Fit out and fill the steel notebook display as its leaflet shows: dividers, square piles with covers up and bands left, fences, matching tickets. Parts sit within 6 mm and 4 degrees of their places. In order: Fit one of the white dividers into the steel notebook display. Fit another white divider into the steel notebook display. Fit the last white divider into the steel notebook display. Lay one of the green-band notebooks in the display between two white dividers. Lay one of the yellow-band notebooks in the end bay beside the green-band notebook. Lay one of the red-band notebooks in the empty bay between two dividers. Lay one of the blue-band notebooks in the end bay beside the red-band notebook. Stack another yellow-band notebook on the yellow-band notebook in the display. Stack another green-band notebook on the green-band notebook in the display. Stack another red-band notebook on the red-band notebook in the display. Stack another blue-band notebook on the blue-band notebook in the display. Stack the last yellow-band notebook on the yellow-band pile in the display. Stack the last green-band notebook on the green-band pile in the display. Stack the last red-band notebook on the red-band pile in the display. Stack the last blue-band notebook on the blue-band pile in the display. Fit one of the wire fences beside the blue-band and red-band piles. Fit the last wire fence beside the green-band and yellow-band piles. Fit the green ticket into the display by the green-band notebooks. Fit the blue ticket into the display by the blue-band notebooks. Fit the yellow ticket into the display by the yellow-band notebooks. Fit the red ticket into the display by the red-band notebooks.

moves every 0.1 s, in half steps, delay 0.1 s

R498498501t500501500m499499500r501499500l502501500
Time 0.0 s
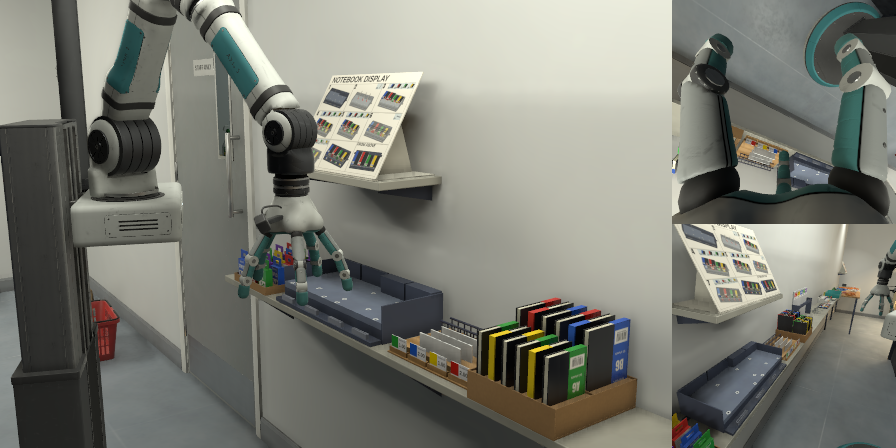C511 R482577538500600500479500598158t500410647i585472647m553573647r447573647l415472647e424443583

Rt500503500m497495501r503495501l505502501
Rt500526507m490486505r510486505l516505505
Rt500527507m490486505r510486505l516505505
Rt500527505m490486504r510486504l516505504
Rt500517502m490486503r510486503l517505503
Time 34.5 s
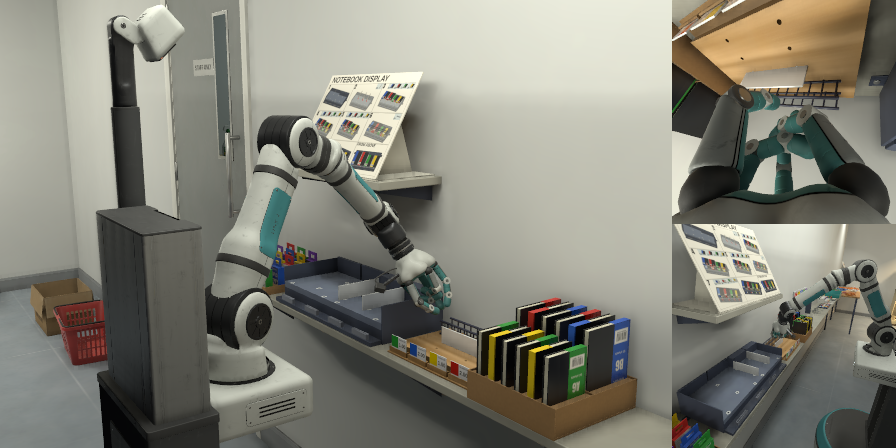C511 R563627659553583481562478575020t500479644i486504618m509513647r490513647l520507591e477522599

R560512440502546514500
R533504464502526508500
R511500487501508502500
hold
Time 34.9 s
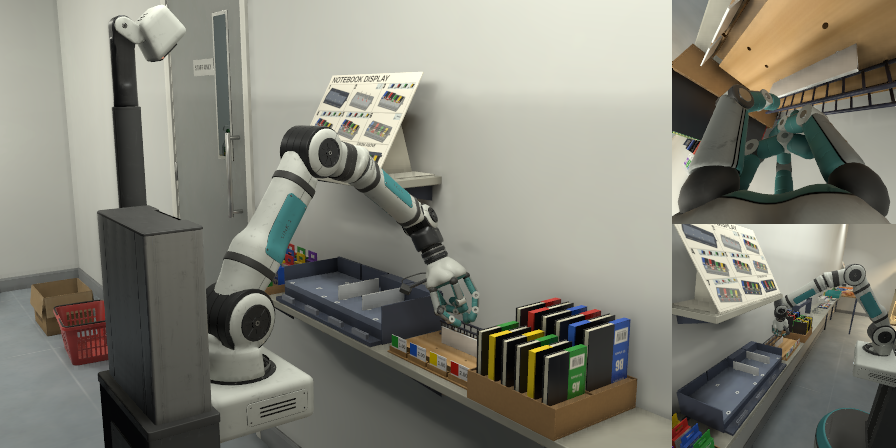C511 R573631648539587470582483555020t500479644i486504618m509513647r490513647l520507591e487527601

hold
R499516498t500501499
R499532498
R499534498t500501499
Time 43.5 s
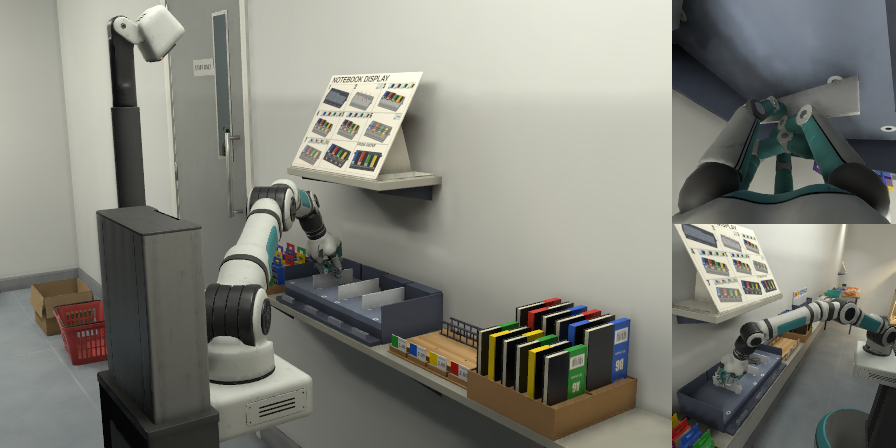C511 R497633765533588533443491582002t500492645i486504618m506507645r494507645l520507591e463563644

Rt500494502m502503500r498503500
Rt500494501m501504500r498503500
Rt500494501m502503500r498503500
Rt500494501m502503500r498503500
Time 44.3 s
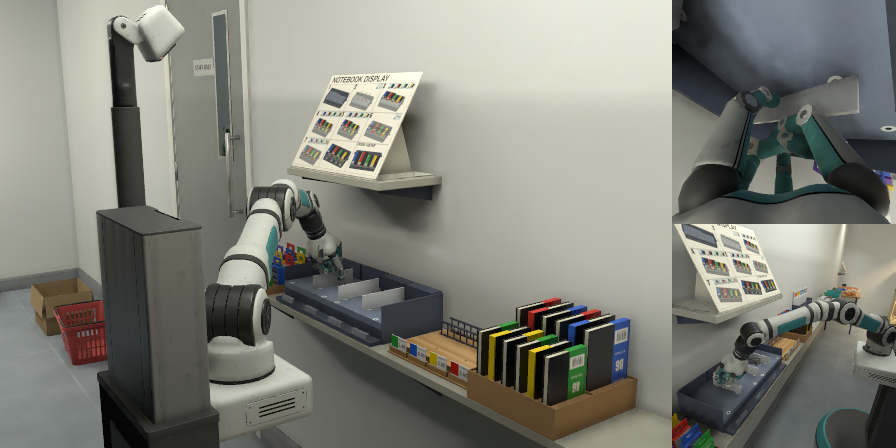C511 R497633765533588533443491582022t500477648i486504618m510514645r489514645l520507591e463563644

Rt500495500m503504500r498504500
Rm503504501r497505501
R496492495t500502498m505507502r495506502
R484474486t500505497r496505502
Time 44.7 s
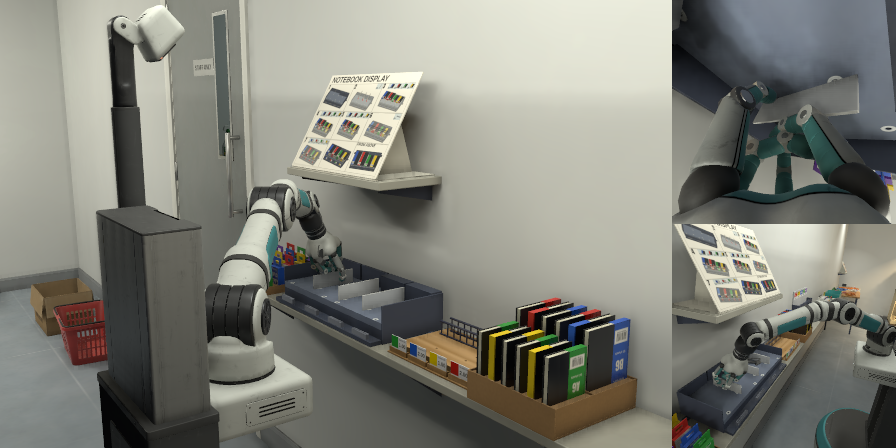C511 R497633765533588533443491582033t500471649i486504618m513518645r487518645l520507591e463563644

R473456477502504499500
R476454465507516502500t500502499
R489460453510532507500
R515466427513550511500
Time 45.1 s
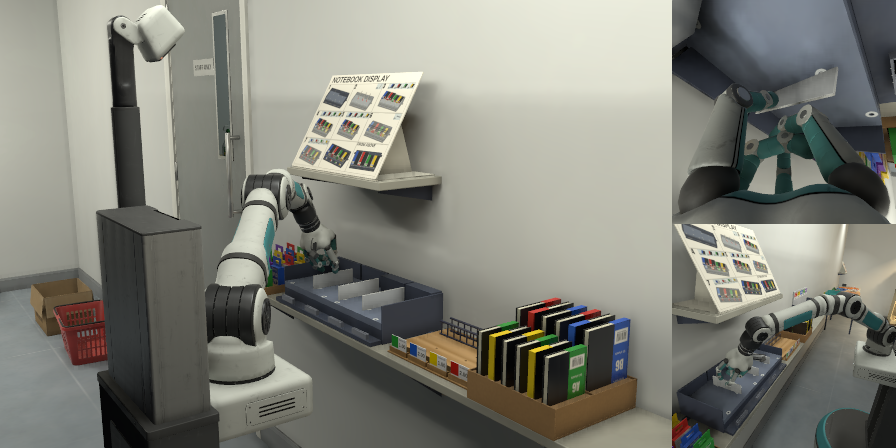C511 R493626761534588534448488584038t500476646i486504618m517523647r483523647l520507591e461554639

R539470402514562513500
R552472390512564513500
R557476386510562512500
R561480383509558510500
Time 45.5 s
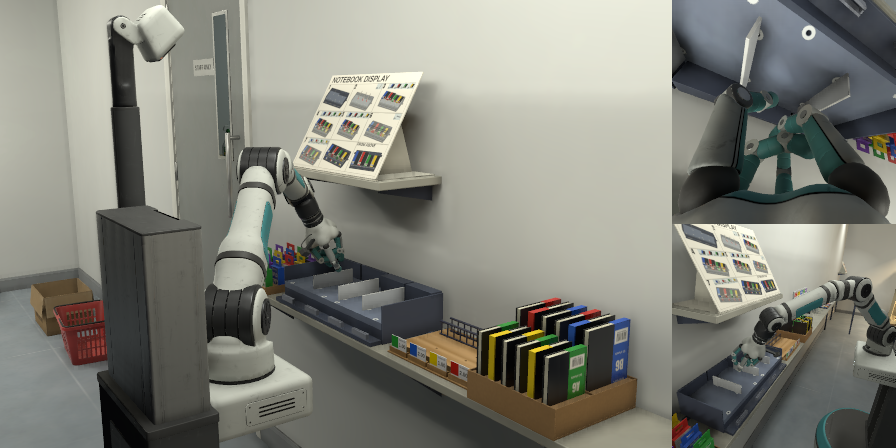C511 R498620745539587529483477596038t500475646i486504618m517523647r483523647l520507591e461538627

R561482383508556508500
R561482383508556508500
R561484383510554507500
R561486383512554505500
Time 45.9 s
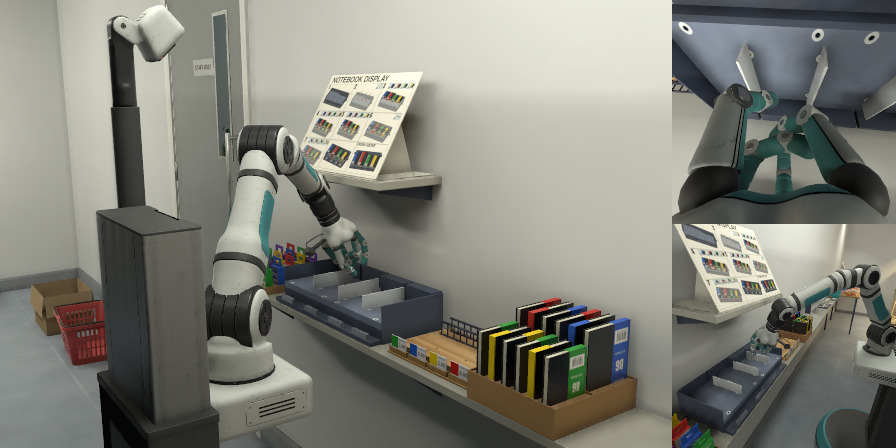C511 R513616716543589516531468589038t500475646i486504618m517523647r483523647l520507591e464526612

R558486382511554503500
R559486384509554504500
R561488383511554501500
R563488385511554501500
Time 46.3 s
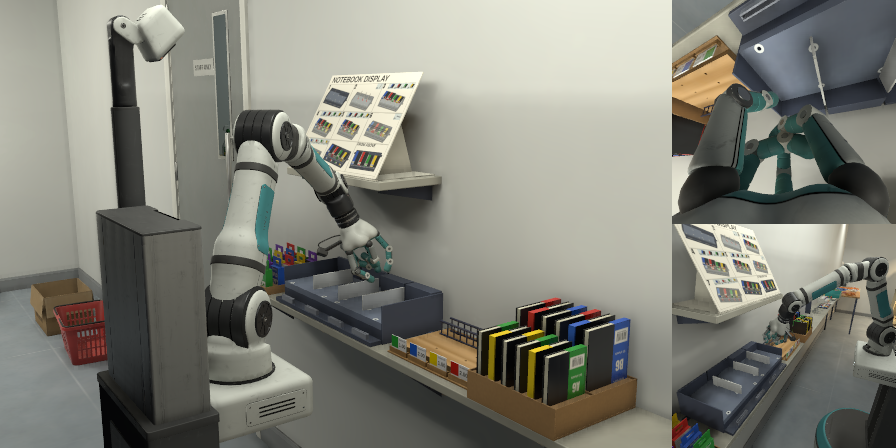C511 R526613690545589507565462566038t500475646i486504618m517523647r483523647l520507591e465519597

R563488385511554501500
R566490386509556502500
R568490387508558500500
R569490391508560500500
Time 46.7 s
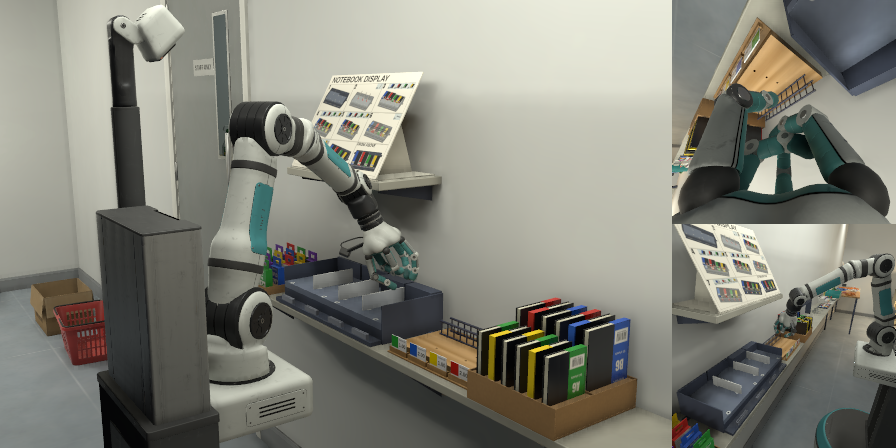C511 R538612668545589498584459536038t500475646i486504618m517523647r483523647l520507591e465515586

R571490391506560500500
R573492390506560500500
R573492390506562500500
R573492390506562500500
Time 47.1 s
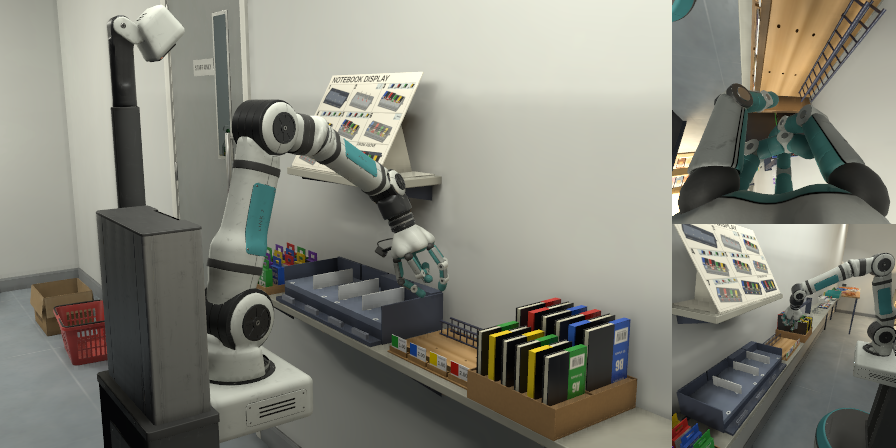C511 R555610640539590483590459487038t500475646i486504618m517523647r483523647l520507591e468514581

R574494392508562498500
R573494390508560498500
R569492391508558498500
R562494402507552496500
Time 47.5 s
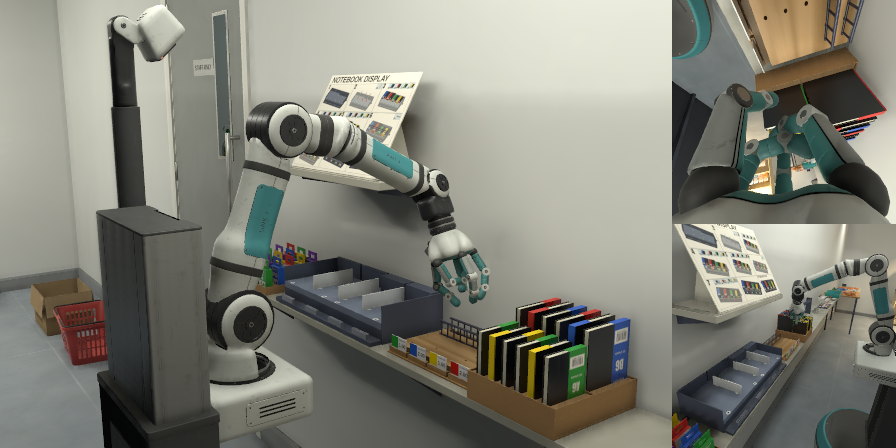C511 R569609619529592473577461449038t500475646i486504618m517523647r483523647l520507591e475515579

R550494418505544496500
R528496453503524497500
hold
R498498499
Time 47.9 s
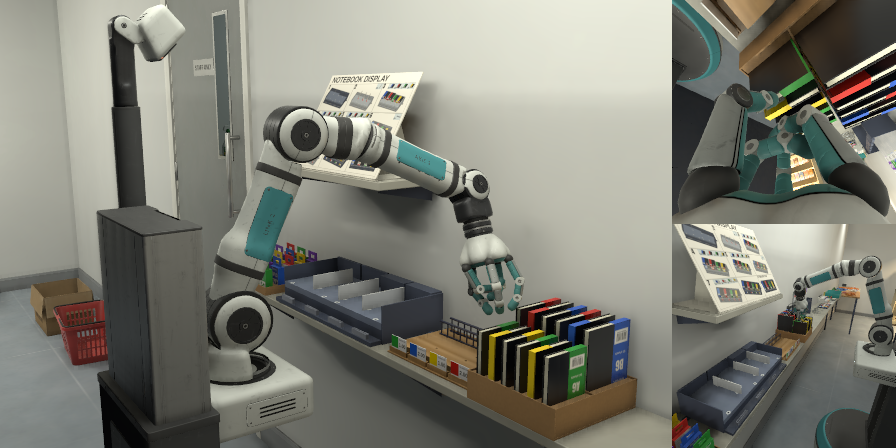C511 R582608599520593469552463423038t500475646i486504618m517523647r483523647l520507591e482517577

hold
hold
hold
R498500499
R498502501
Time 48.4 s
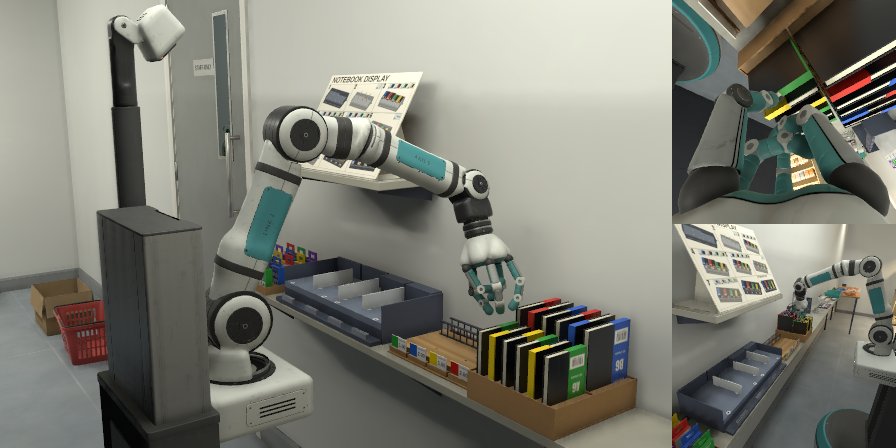C511 R582608599521593469552463423038t500475646i486504618m517523647r483523647l520507591e482517577

hold
hold
hold
R499514498500502500500
R498530499
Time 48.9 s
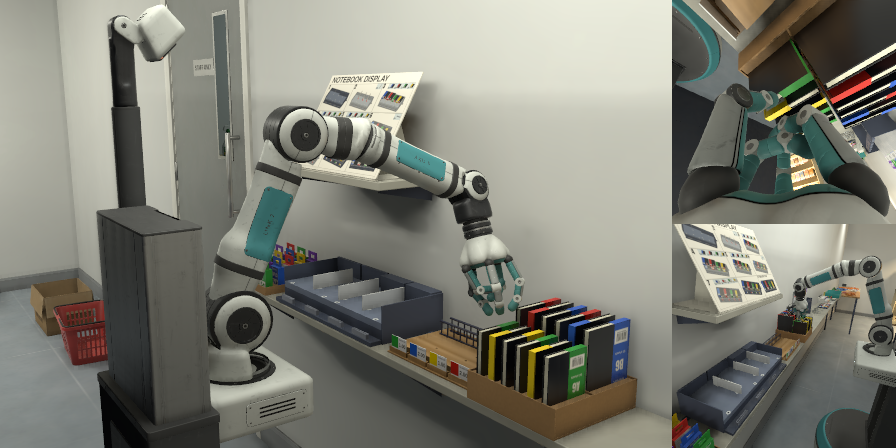C511 R582609600521593469552463423038t500475646i486504618m517523647r483523647l520507591e482517578

R498534499
R499528498
R499526498
R499528498
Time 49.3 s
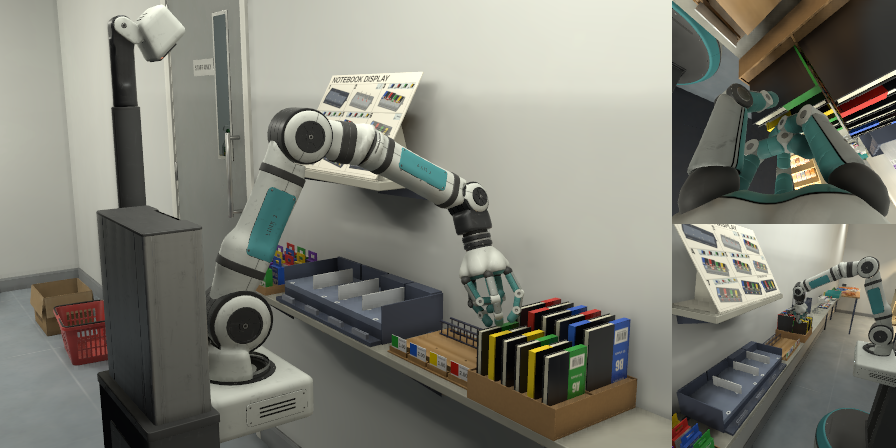C511 R582615600520593469551463423038t500475646i486504618m517523647r483523647l520507591e484518579

R497528497
R499524498
R499514498
hold
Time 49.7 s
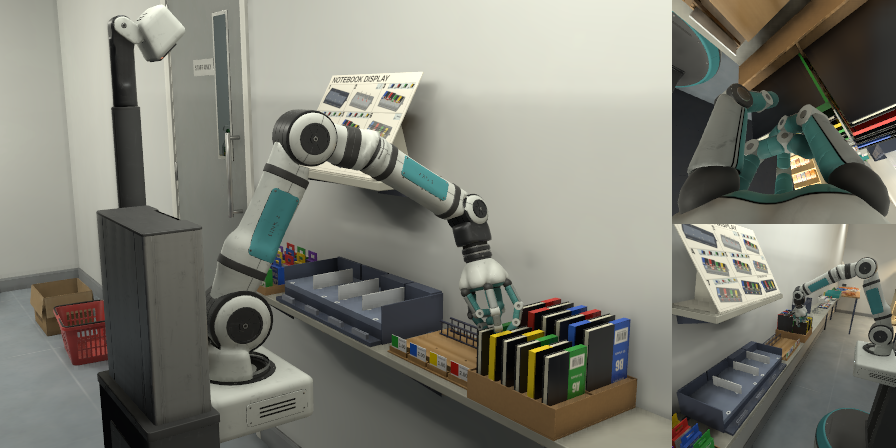C511 R582622600520593469551463423038t500475646i486504618m517523647r483523647l520507591e486519580

hold
hold
Rt500510501r504494501
Rt500516496m496495500r508489495
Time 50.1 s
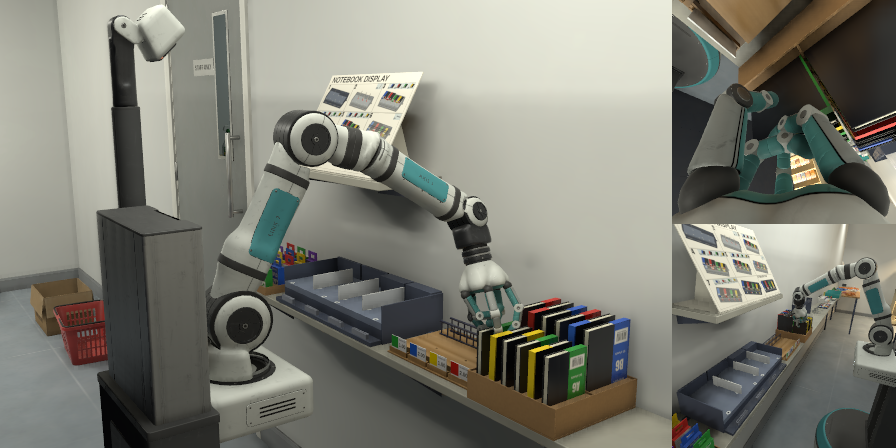C511 R582622600520593469551463423038t500475646i486504618m517523647r483523647l520507591e486519580

Rt500517495m496494501r509488494
Rt500520490r509488493
Rt500518490r509488492
Rt500518491m498498500
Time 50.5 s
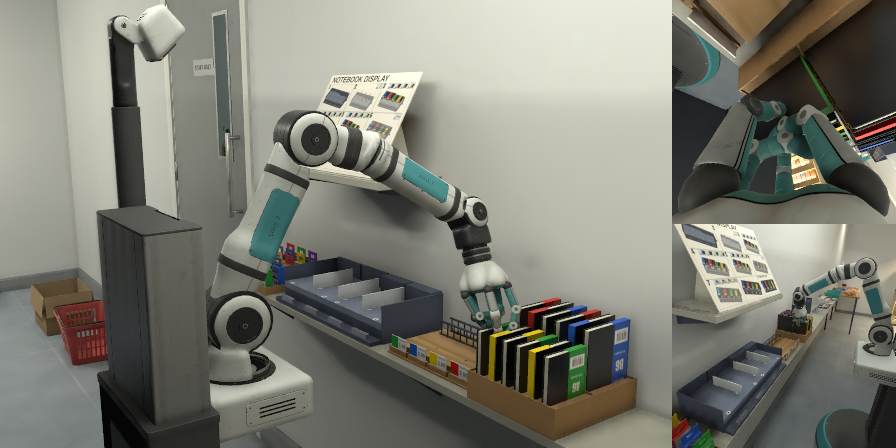C511 R582622600520593469551463423020t500492644i486504617m514519648r488518646l520507591e486519580

Rt500520486r507487492
Rt500523483
Rt500522484r506485492
Rt500520485m499495498r506483492
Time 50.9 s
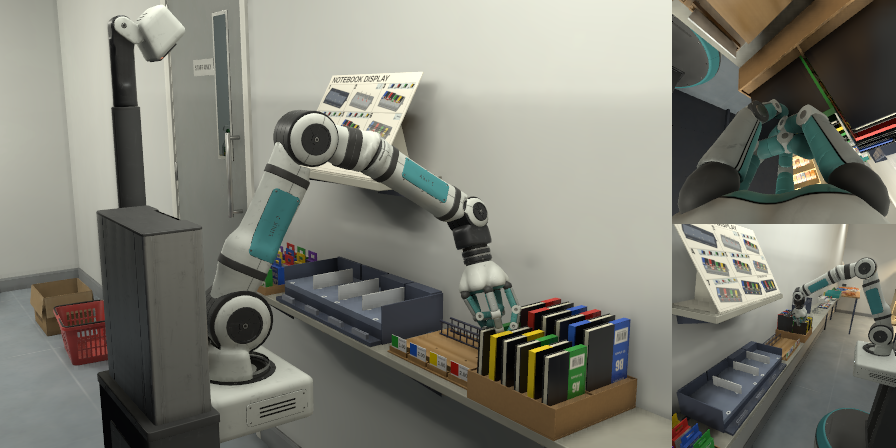C511 R582623600520593469551463423020t500496644i486504617m514521649r489522646l520507591e486519580

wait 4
R499496496
hold
hold
hold
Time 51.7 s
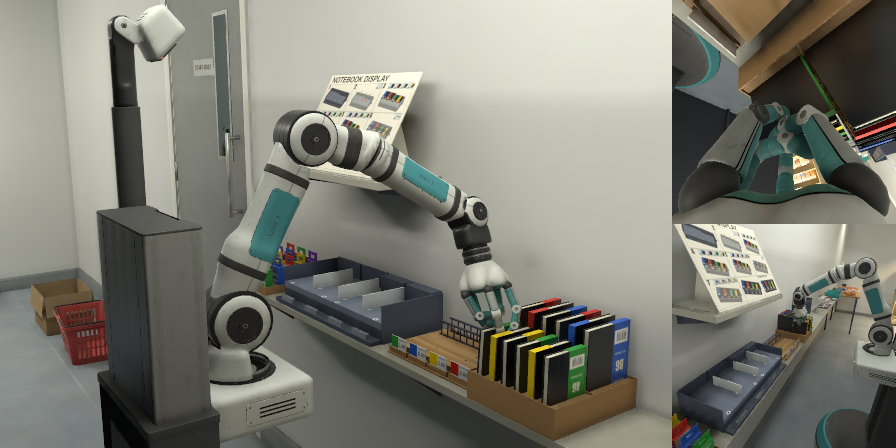C511 R581622599520593469551463423021t500497643i486504617m514523649r489523647l520507591e486519580

R499468498
R499436498
R499422498
R498424499498500499500
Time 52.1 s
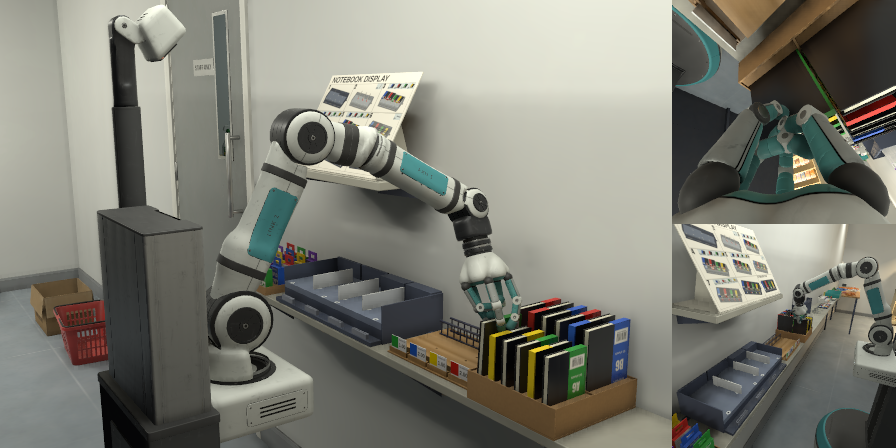C511 R582616599520593469551463423021t500497644i486504617m514523649r489523647l520507591e484518578

R493432504495494497500
R484444517493486498500
R467462547488476495500
R451480576485468490500
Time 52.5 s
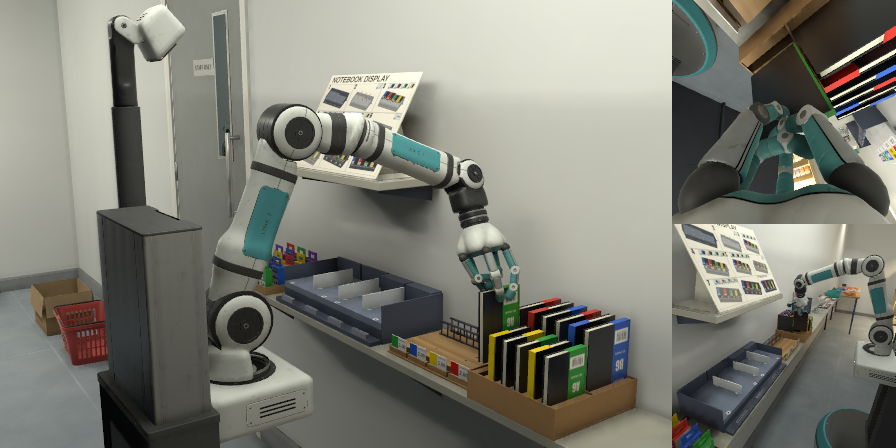C511 R580601601523592467555460426020t500497643i486504617m514523649r489522647l520507591e478516577

R440488598486464487500
R437490607489462484500
R437494607491462484500
R437494607493462483500
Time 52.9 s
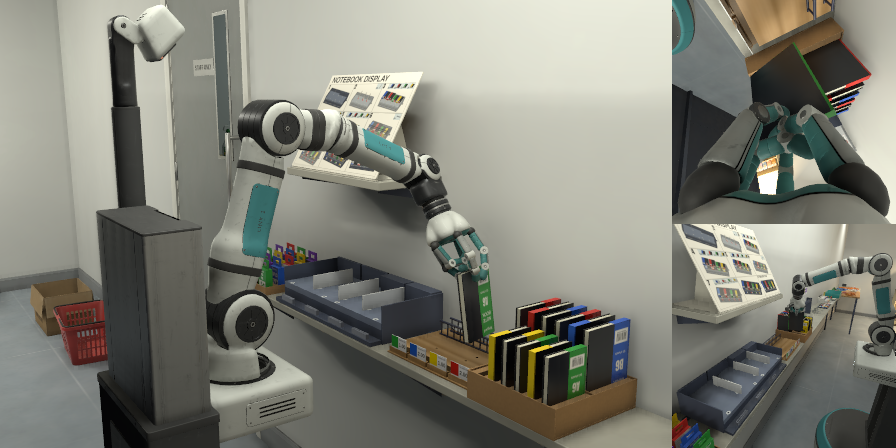C511 R569598622541585467567447448020t500498643i486504617m514523649r489523647l520507591e470514579

R437494607495462483500
R434494606497462482500
R434492604499460482500
R433494602499460482500
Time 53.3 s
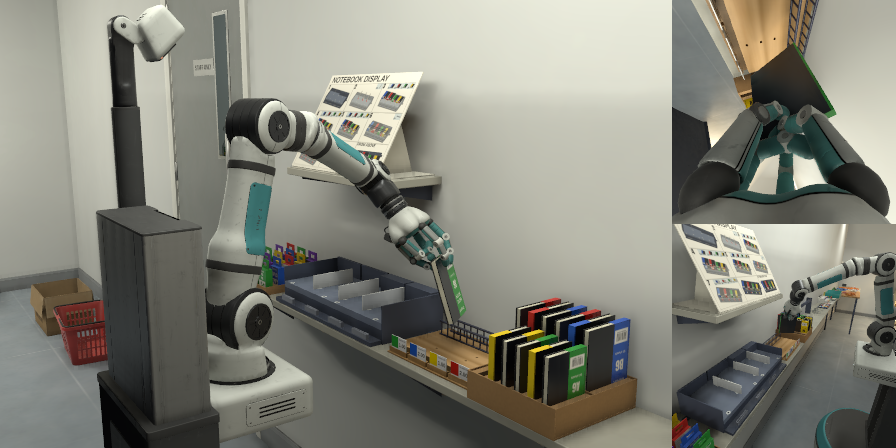C511 R555597647560576477571436471021t500497643i486504617m514523649r489523647l520507591e464514581

R431496602499460482500
R431496602500458484500
R431498601501456483500
R430502599501456483500
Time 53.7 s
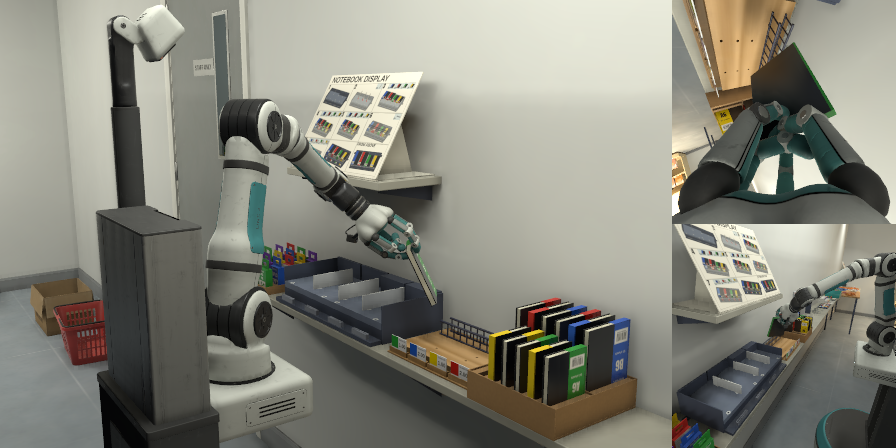C511 R540596671574567497567426494021t500497643i486504617m514523649r489523647l520507591e460514585

R430506599501458483500
R430508599501458483500
R428512597502456485500
R429516595503458487500
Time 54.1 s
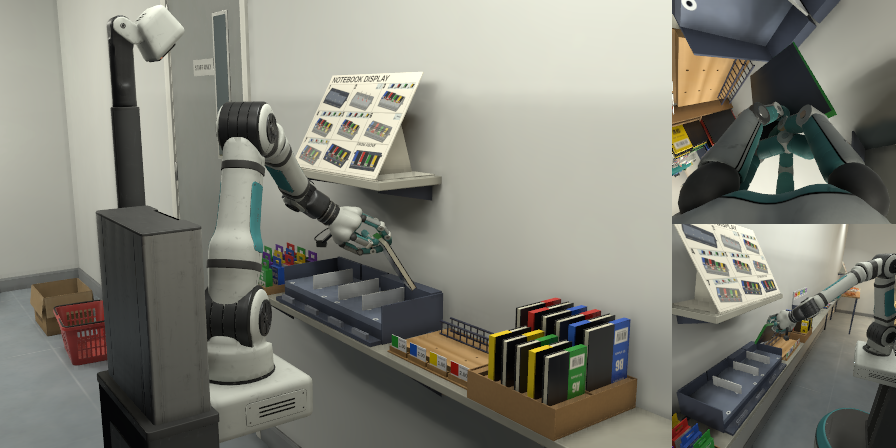C511 R525597694579557523555418514020t500498643i486504617m514523649r489523647l520507591e458515591

R438518582504462491500
R449518564503468495500
R472510535501482498500
hold
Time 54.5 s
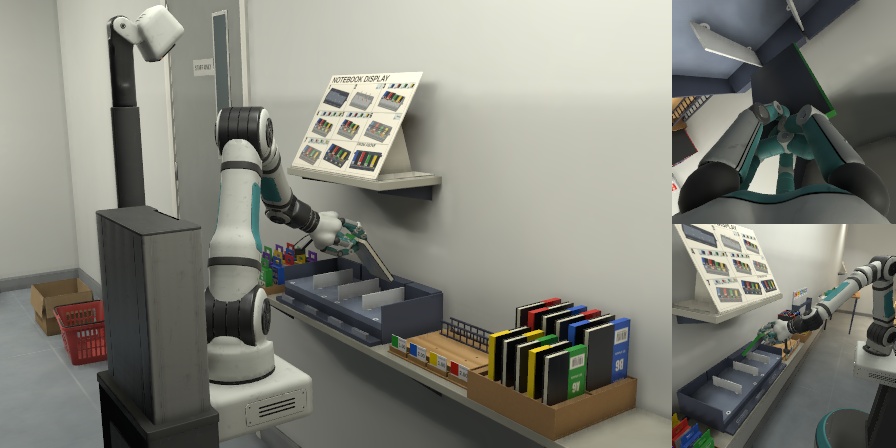C511 R512601712574551543544414526021t500497643i486504617m514523649r489523647l520507591e456518598

hold
hold
hold
hold
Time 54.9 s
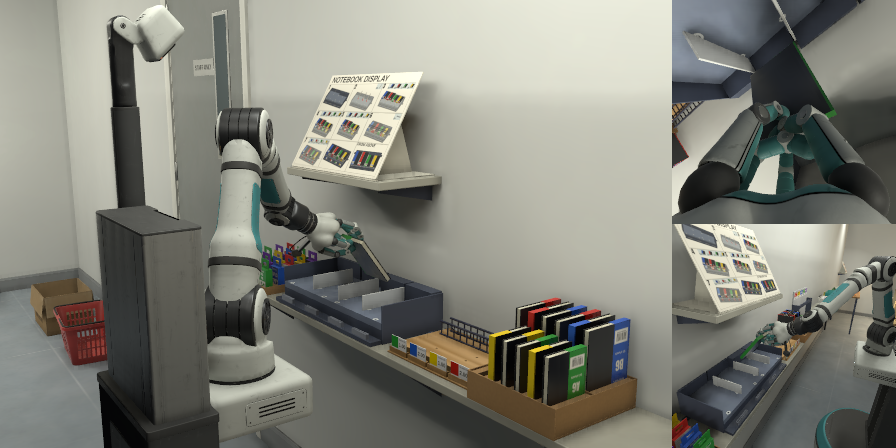C511 R510602715572550547542414528021t500497643i486504617m514523649r489523647l520507591e456518598

hold
R501496498
hold
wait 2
R504520499499498498500
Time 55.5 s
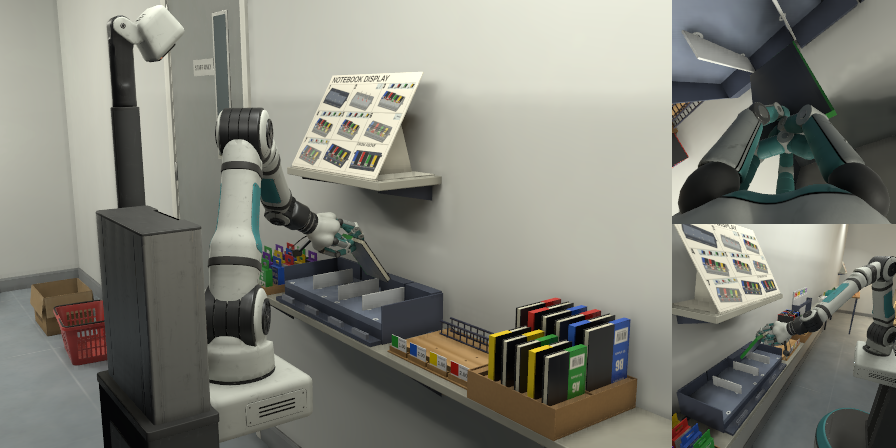C511 R510602716572550547542414528020t500498643i486504617m514523649r489523647l520507591e456518598

R506544500499496496500
R506556498
R501552498
R496544495
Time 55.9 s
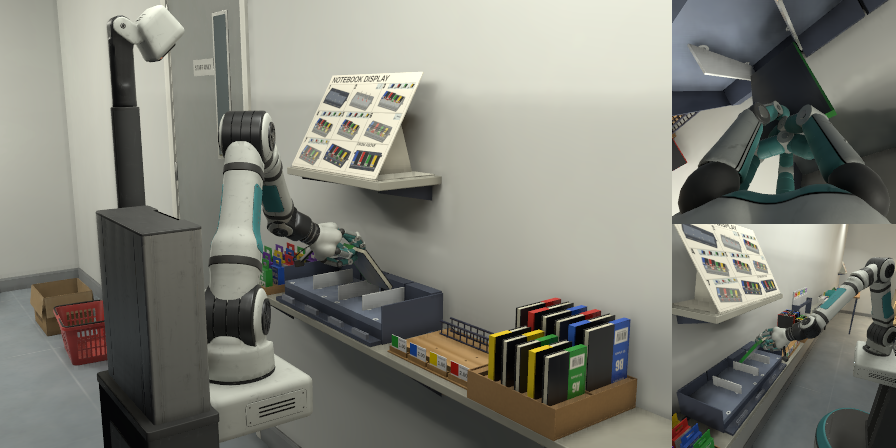C511 R511610716572550548540413529021t500497643i486504617m514523649r489523647l520507591e457520603

R490536493
R479534485501500498500
R471536479503500495500
R471540477505500495500
